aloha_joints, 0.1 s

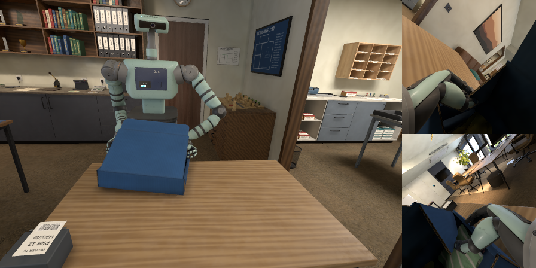R joints -30 6 -25 115 -59 -26 167, 342 -157 123, 83 54 -17, 50 -83 -24, 45, tips 14 10 104, 18 65 105, 4 70 106. L joints 21 44 -82 99 86 99 8, 395 204 112, 88 -48 4, -48 -86 14, 0, tips 14 -29 105, 19 -41 105, 2 -43 105. Torso joints 371. Base. Camera 1305 133 566, -93 14 -35, 13 99 5
[0.359, 0.774, -1.435, 1.733, 1.509, 1.731, 0.144, 0.00, 0.014, -0.029, 0.105, 0.019, -0.041, 0.105, 0.002, -0.043, 0.105, -0.528, 0.103, -0.429, 2.005, -1.037, -0.454, 2.916, 0.56, 0.014, 0.010, 0.104, 0.018, 0.065, 0.105, 0.004, 0.070, 0.106, 0.371, 0.000, 0.000, 0.000]

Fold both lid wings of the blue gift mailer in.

[0.363, 0.775, -1.440, 1.731, 1.511, 1.723, 0.151, 0.00, 0.013, -0.047, 0.099, 0.017, -0.031, 0.101, 0.004, -0.031, 0.098, -0.479, 0.111, -0.434, 2.009, -0.938, -0.500, 2.857, 0.44, 0.013, 0.016, 0.104, 0.017, 0.061, 0.105, 0.004, 0.066, 0.104, 0.371, 0.000, 0.000, 0.000]
